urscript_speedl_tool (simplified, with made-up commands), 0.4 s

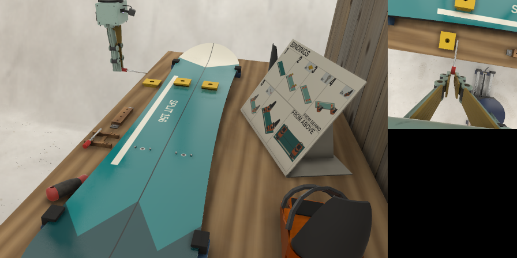R -272 437 1372, 7 100 -1, -16 0 -99, 12. Base. Camera 483, 3 46 89, 100 -7 0

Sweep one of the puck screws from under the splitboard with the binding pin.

speedl(in_tool([0.001, 0.003, -0.002, -0.01, -0.01, 0.04]), a=5)
rq_move(255)
set_base([0.000, 0.000, 0.000])
